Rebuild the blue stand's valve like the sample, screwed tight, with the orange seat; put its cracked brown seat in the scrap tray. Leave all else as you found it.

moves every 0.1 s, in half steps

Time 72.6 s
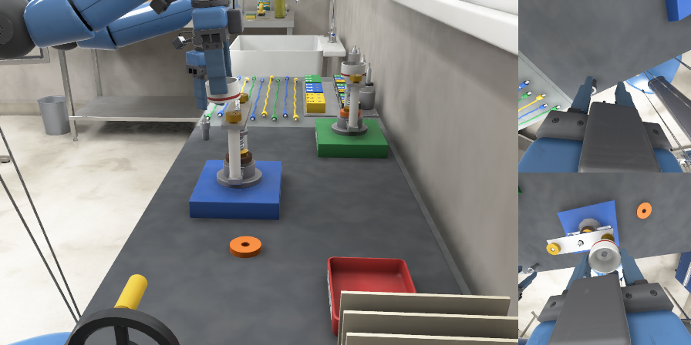C523 R482550458510599503494503400055e406521441 L470580541500600500423500436044e390534537

R461504407500500484500 L523454437500590500500
R461508407497500490500 L523454437500590500500
R460520410 L524452439500590500500
R461532411496500505500 L524454439500590500500
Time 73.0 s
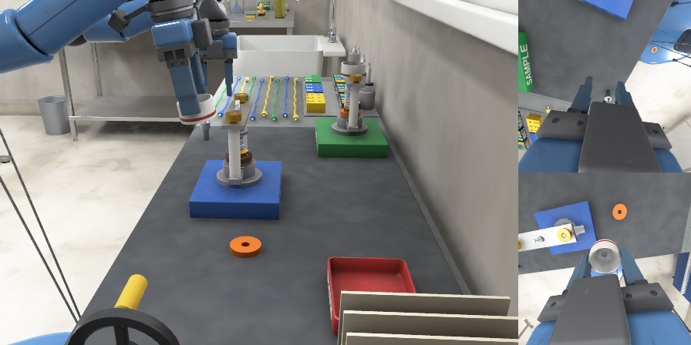C523 R473553437516599502494503400055e393530431 L475569527500600500400500500044e397531533

R462546416495500512500 L526454438499590498500
R462558420496500516500 L527454435500590496500
R462566427498502520500 L527458435501590495500
R464568431500502519500 L524464435501592495500
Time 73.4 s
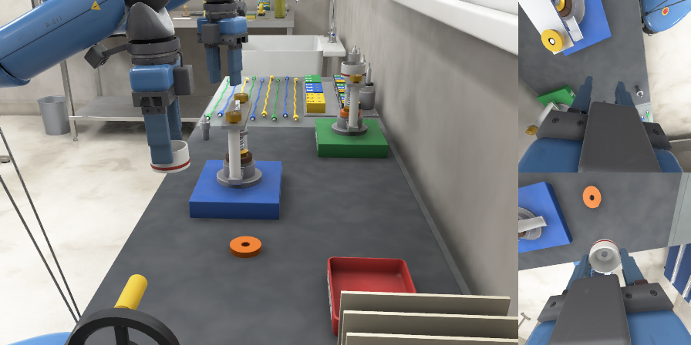C523 R465567419503600500493500400055e387532426 L481560512503600500424503565044e404527527

R466570432500500512500 L526474434502590499500
R469570432 L526480431501590502500
R470568434 L526488431502588503500
R470568434 L524496435503582505500
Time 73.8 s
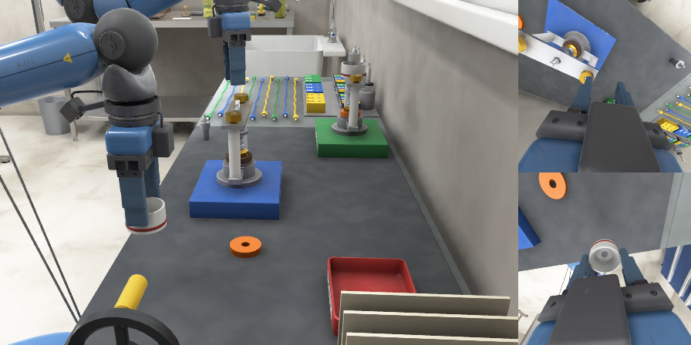C523 R458583404500600500494500400055e382534422 L487556497501600500483500598044e412521520

R472568437 L518498448502564503500
R475566445 L514500464500542500500
R484560465 L506500483499522498500
R491554485
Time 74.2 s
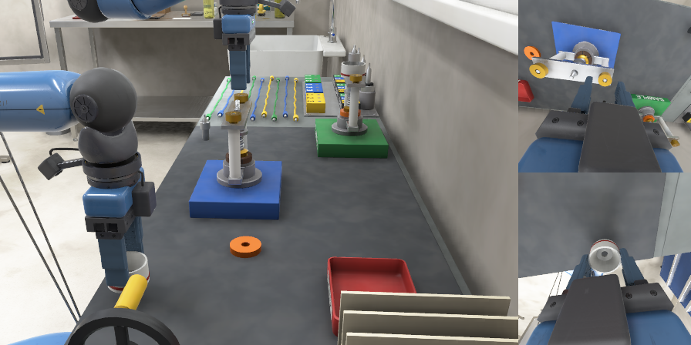C523 R454598394500600500494500400055e378535419 L490556490500600500511500599044e416516515

R497540495
R500524500
R501510502
hold
